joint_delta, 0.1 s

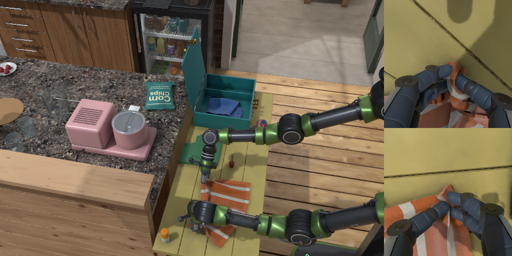R joints -2 52 28 41 -77 82, 746 -127 30, 7 0 -100, -1 -100 0, 0, tips 0 -7 144, 12 7 147, -12 8 146. L joints -4 39 51 34 -63 119, 746 124 32, 7 0 -100, 57 -82 4, 0, tips 0 15 144, 12 -2 145, -12 -1 146. Torso joints 617. Base. Camera 587 930 1472, 14 -68 -72, -98 -20 -1

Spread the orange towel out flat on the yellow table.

R500492518499493507500t500524486i500477487m500479489 L500500501500500501500t500476487i500519489m500520488 B500500500
